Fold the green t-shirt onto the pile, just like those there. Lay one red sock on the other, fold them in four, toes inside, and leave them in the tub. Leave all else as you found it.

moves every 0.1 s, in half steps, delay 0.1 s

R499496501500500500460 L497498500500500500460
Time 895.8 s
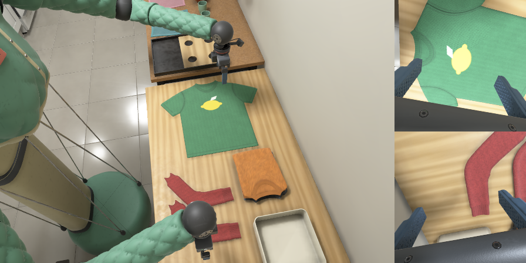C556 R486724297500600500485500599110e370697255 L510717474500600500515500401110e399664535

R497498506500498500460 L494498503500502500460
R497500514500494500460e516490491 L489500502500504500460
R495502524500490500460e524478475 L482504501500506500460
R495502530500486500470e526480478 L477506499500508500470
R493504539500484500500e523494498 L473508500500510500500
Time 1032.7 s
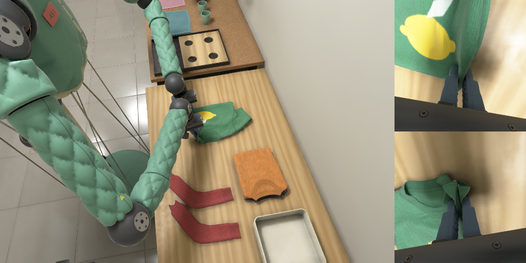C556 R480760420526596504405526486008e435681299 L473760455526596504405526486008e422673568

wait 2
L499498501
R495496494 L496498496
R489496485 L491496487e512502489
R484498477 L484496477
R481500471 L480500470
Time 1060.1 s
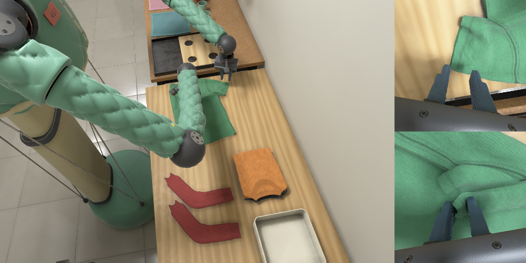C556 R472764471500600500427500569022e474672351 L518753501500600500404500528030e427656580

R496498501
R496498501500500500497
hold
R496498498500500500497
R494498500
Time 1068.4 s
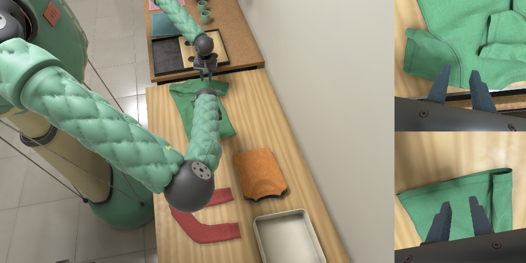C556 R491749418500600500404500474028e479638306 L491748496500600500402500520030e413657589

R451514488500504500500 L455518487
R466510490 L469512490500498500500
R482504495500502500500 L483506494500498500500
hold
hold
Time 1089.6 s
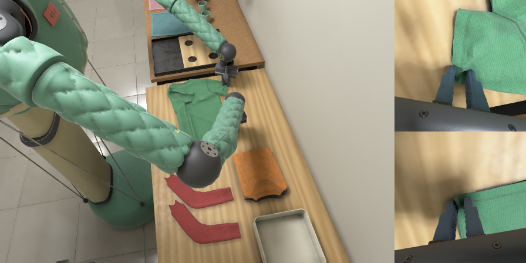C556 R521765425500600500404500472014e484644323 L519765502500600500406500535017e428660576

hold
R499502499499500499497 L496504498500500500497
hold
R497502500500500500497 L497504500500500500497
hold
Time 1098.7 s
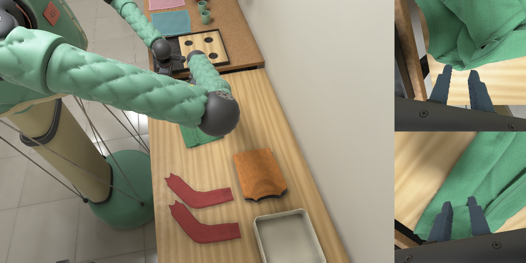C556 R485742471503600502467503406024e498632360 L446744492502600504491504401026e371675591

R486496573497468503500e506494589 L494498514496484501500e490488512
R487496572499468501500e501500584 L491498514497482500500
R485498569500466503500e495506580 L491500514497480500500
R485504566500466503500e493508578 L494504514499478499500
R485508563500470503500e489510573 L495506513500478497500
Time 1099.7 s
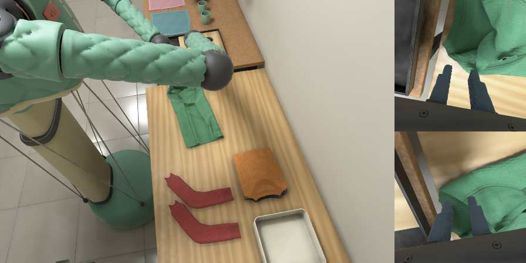C556 R478746504497600500519500402024e497633393 L444746500503600500523499403026e362672594

R492502518500490500500 L497502503501494499500
R497500508
L499498499500498500500
hold
hold
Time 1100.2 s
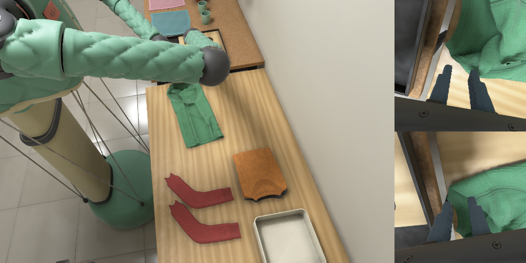C556 R477747509497600499527500404024e495634398 L444748501503600500529499404026e360673594

hold
hold
R497504497500500500512 L499504499500502500510
R500510497 L497512497
R502520496 L497520497
R502526496 L497526497
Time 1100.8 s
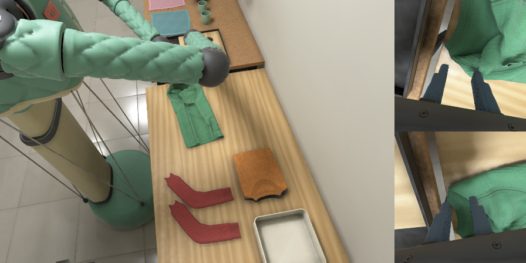C556 R478749509497600499527500404036e495635398 L443750501503600500528499404036e360673594

R502530496 L500530497501502499500
R501532499 L500532497
R499532499e487520518 L499532499
R497532497 L497532497
R500530497 L497530497
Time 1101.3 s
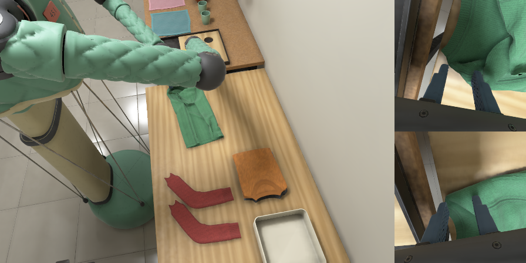C556 R478758509497600499527500404036e492640399 L444759501504600501527500404036e359676592

R500530497 L499528499
R499522499 L499520499
R499514499 L499514499
R497506497 L497506497
hold
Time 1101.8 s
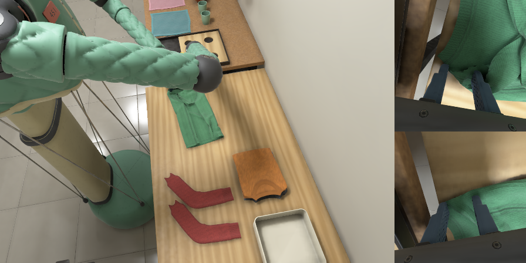C556 R478764509497600499527500404036e490645401 L444765501504600501527500404036e359678590

hold
R499502499500500500497 L499504499501500501497
hold
R499502496 L497502497
R499502496501500501497 L497504497501500501497
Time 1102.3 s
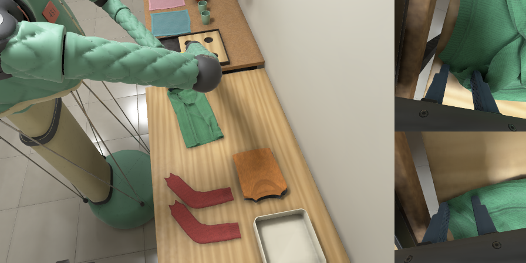C556 R478764509497600499527499404033e490645401 L444765501504600500527499404033e359678589

hold
R497502500500500500497 L497502500501500501497
hold
R497502500503500500497 L497504500503500500497
hold
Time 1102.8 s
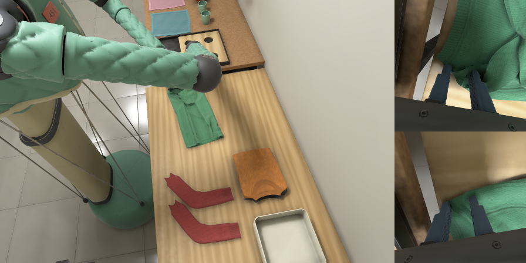C556 R478764508497600499527499404026e490645401 L444765500504600500527499404025e359678589

R497502497501500501497 L497502500501500501497
hold
R499502499500500500497 L497504500501500501497
hold
R497502500503500500497 L496504498501500499497
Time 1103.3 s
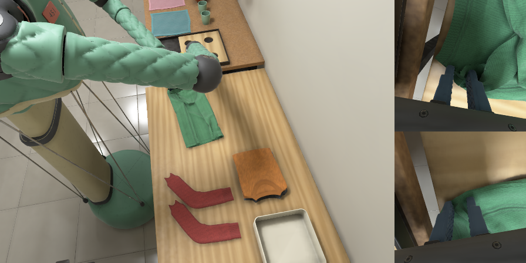C556 R478764508497600498527499404021e490645401 L444765500503600500527499404020e359678589

hold
R497502497500500500497 L497504500501500501497
hold
R497502500501500501497 L497504500501500501497
hold
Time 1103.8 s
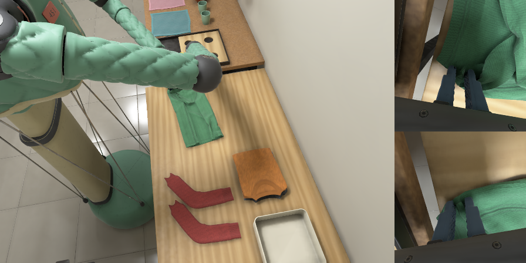C556 R478764508497600499527499404014e490645401 L444765500504600500527499404013e359678589

R497502497500500500497 L497504500503500500497
hold
R497502497500500500497 L497504500501500501497
hold
hold
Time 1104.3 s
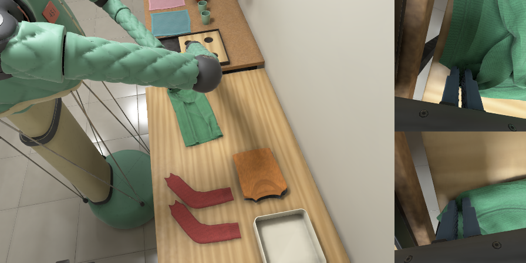C556 R478764508497600498527499404009e490645401 L444765500504600500527499404006e359678589

hold
L496504498
hold
R499502496 L497504497
hold
R497502494 L496504496
R499502493 L497504494
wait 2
R499502493 L497504494
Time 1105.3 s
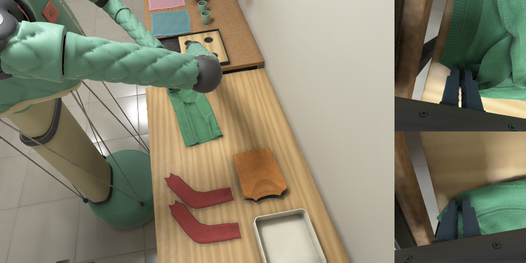C556 R478764508497600499527500404009e490645400 L444765500504600501527500404006e359679589

hold
L497504494
R500502494 L497504494
R500502492
L497504494
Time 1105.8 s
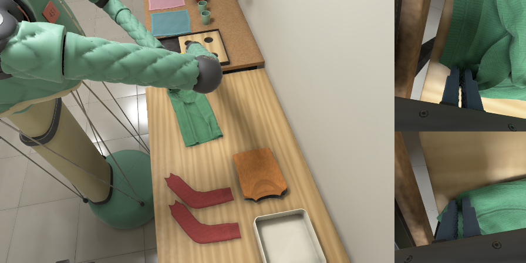C556 R478764508497600499527500404009e490645400 L444765499504600501527500404006e360679589

hold
L499504496
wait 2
R500496494503502500497 L497498494500500500497
R500488494 L499490490503500500500e513500499
R500480492504500502500 L501480486504500502500
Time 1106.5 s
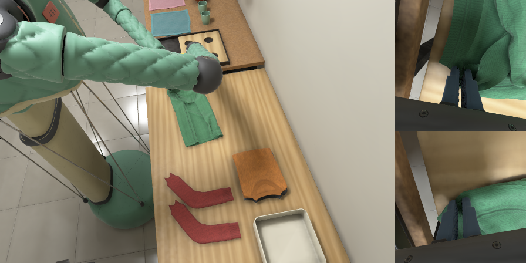C556 R479764507497600499527500404008e490645399 L444764499503600501527500404006e360679588

R502470490 L502470485504500502500
R503464486506500500497 L502466482506500500500
R502460485507500502500e515480475 L502464476507500502500
R505458476508500503500 L504460469508500503504
R508452471508500503504 L507456463508500503500
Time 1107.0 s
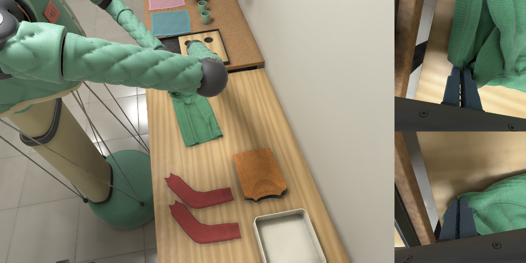C556 R479757504496600504527505404002e494640392 L445758495502600506527505404004e364681586

R510454461508500503500 L510452458508500503500
R512456454508500503500 L512454454508500503500
R513458450510500502500 L513458452510500502500
R515460448510500502500 L515462451510500502500
R513468450508500503500e507480439 L515468451510500502500e551522455
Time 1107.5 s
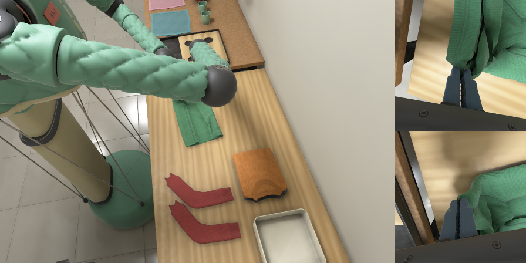C556 R483745494493599512527513405002e499633375 L448746484500599513526513404004e374688577

R513472450508500503500 L513472450508500503500e554522453
R513476447508500503500 L513476447508500503500e554524447
R513480444508500503500 L515478445510500502500
R516480441510500502500 L515478443510500502500
R515482440510500502500 L515482440510500502500
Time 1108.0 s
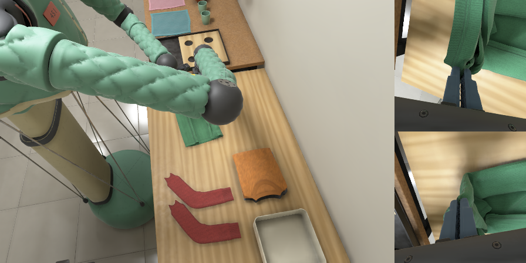C556 R487738480491598520526522406003e500628357 L452739470498598522526521406004e387695564

R515484440510500502500 L515486440510500502500e574504448
R515488443510500502500 L516488441510500502500e610474469
R518492443511500503500 L518492443510500505500e627456475
R516498444510500505500 L516498447510500505500e617456468
R515504445508500503500 L513502447508500503500e602462460
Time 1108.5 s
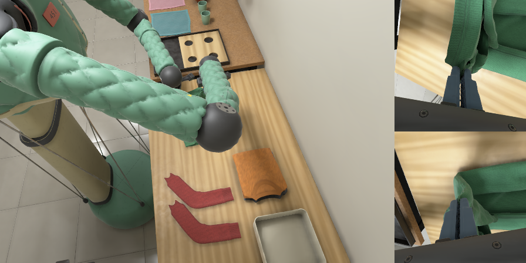C556 R492735464489595529526531408003e496626336 L457736454496595531525531408004e409693552

R512508448510500502500 L513506447508498503500e588468454
R512508454510500502500 L512508454508498503500e571476453
R510510461508500503500 L510510461507500502500e554482455
R508510468507500502500 L508510468506500500500e541488459
R505510473 L508510473504500502500e534490466
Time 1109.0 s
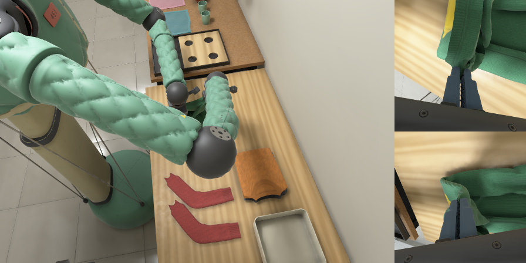C556 R496738451486592537525539412003e491626321 L461738441493592539525539411004e430685541

R505508482503500500500 L504508480504500502500e529490473
R503506486 L503506486e528486480
Le519488488
hold
hold
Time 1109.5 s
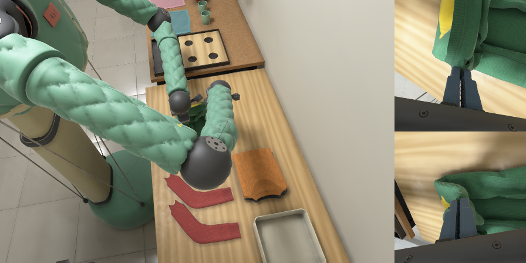C556 R498740445486591539525542413003e489627316 L463741436492591542525542413004e437683535

hold
R497498500501500501500
hold
R499498501
L497498503
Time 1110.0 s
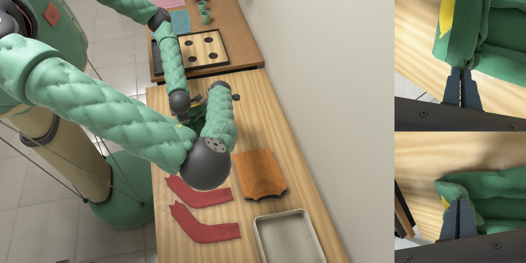C556 R498740445485590540524543413003e488627316 L463741436492591541525542413004e437683535

hold
hold
hold
hold
R499504493501500499500 L502504493501500501500e515494486
R502510485503500500500 L503510483504500502500e528488474
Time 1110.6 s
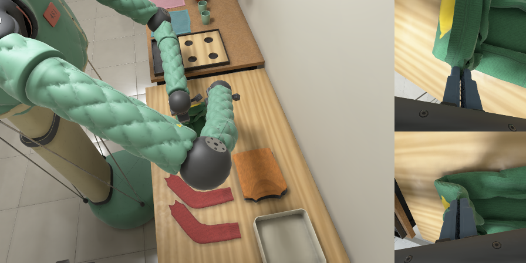C556 R498740446485590540524543413003e489627316 L463741436492591541525542413004e437683535

R504518475506500500500 L507516475507500502500e540480463
R507522469507500502500 L507520469507500502500e547472457
R507524466507502502500 L507524469507500502500e550470454
R508522471507502502500 L507522469506500503500e546472452
R505518476507500502500 L507518475504500502500e537476458
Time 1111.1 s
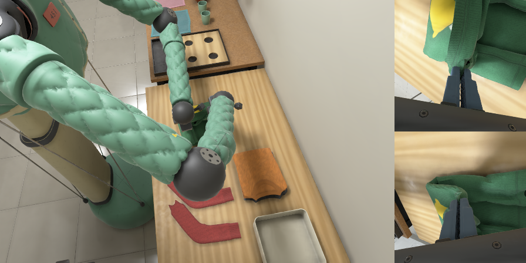C556 R500746438484588544524547415003e485630310 L465746429491588547524547415004e446678525

R504512480 L502512482503500500500e528482466
L500506492e515490478
hold
R497498503
hold
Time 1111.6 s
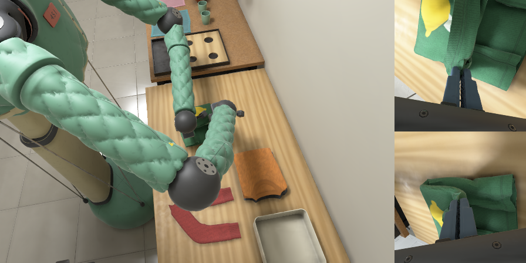C556 R501749434483587547523550417003e482631307 L467750425490587549524550417004e452674519

hold
hold
hold
R497496503 L497498500
hold
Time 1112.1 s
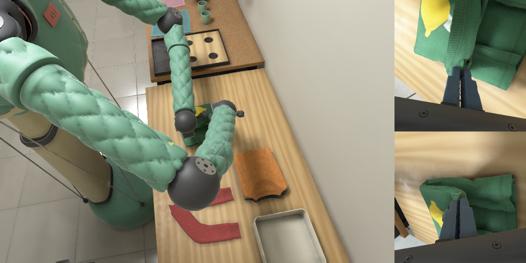C556 R501749434483587547523550416003e482632307 L467750425490587549523550416004e452674519

L497496500
hold
hold
hold
R499502496503500500500 L499504496501500501500e512494483
R500510489 L500510489504500502500e521488473
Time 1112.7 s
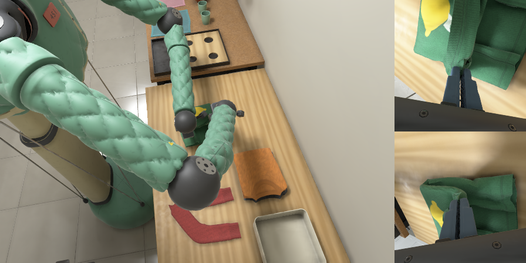C556 R501749434483587547523550416003e482632307 L466750424490587549524550416004e452674519

R502518482504500502500 L502516482e528480460
R504520480504500502500 L501520480504500502500e531472457
R503524483506500500500 L499524482504500502500e531472455
R505526487 L501526486503500500500e529474457
R503522492 L499524490503500500500e521480461
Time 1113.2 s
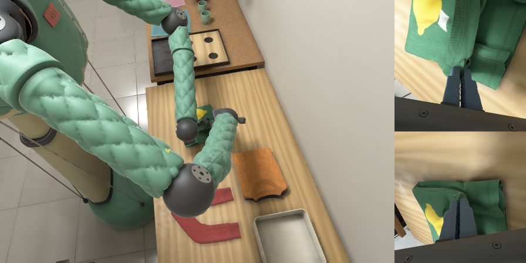C556 R502755430482584551523553419003e479636304 L467755420489585552523553419004e459669510

R502516496 L500516494e514486471
R499510499501500501500 L496508496e508494482
hold
L497498503
hold
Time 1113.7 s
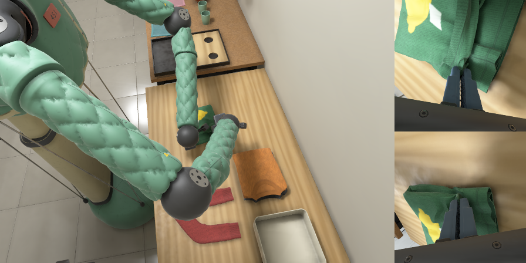C556 R503759428481584552523555419003e477639304 L467759418489584553523554419004e462666505

hold
hold
hold
R497496503499500499522 L499498501500500500520
hold
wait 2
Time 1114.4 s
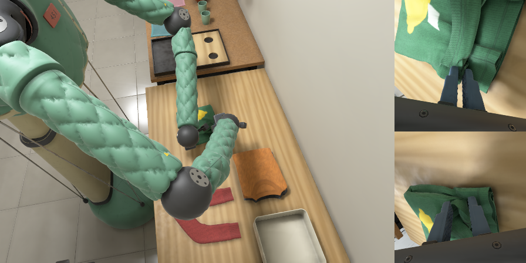C556 R503759428482584551523554419025e477638304 L467760418489584553523554419019e462666505

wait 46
R499498501 L497496500
R499498499 L499496499
R499496496 L499498496
R500496492499502499500 L500498492497500500500
R503498489496502498500 L501498486496500498500
